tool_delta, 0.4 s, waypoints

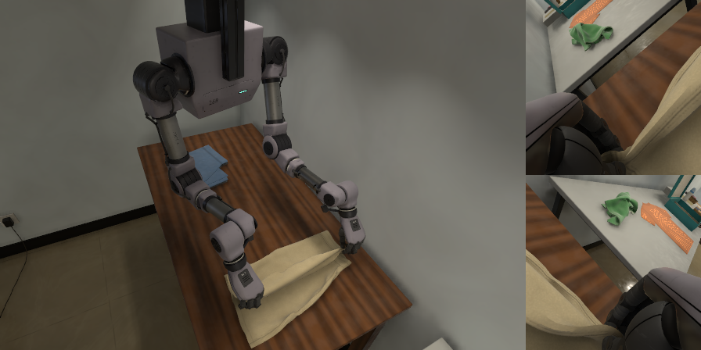R -3 870 473, -7 99 8, 68 10 -73, 0, tips 15 45 121, 21 58 125, 5 61 125, -11 55 122, -30 55 109. L 343 928 704, -3 100 8, -38 -9 92, 0, tips 16 -44 122, 21 -58 125, 5 -58 125, -11 -53 122, -30 -54 110. Base. Camera 1015, 3 64 77, 100 -4 0

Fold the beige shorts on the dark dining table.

R494531535505501512500t504524487i499483493m500491496r500501500l500500500 L499488515495500497500t503476487i499518493m500507497r500500500l500500500
